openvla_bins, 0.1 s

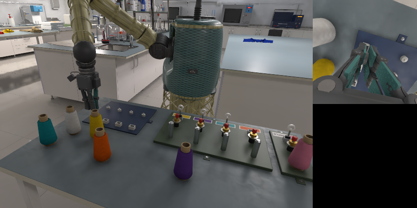R -284 7 848, -3 91 42, 34 -39 85, 8. Camera 455, 3 -90 -43

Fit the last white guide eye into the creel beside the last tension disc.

130 116 122 128 128 128 0
